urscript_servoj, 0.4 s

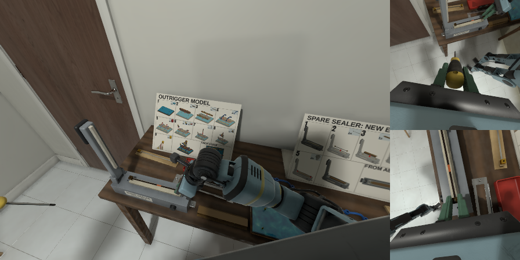R joints 45 22 -55 109 -136 81 -2, 408 -10 100, 21 43 -88, 90 -43 0, 13. L joints 100 100 -74 127 -67 78 -27, 316 390 352, 27 -39 -88, -82 -57 0, 33. Torso joints 508. Base. Head -10 41. Camera 108 -15 642, 74 -14 -66, -18 -98 0
servoj([0.7912, 0.3842, -0.9616, 1.9099, -2.3726, 1.4111, -0.0262]) # right
rq_move(224) # right
servoj([1.7493, 1.7460, -1.2840, 2.2166, -1.1709, 1.3633, -0.4704]) # left
rq_move(179) # left
set_torso([0.508])
set_base([0.000, 0.000, 0.0000])
set_head([-0.1817, 0.7153])

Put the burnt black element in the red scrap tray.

servoj([0.8062, 0.4063, -0.9397, 1.9337, -2.3396, 1.4331, -0.0287]) # right
rq_move(255) # right
servoj([1.7496, 1.7457, -1.2835, 2.2172, -1.1706, 1.3632, -0.4692]) # left
rq_move(255) # left
set_base([0.000, 0.000, -0.0001])
set_head([-0.1827, 0.7142])
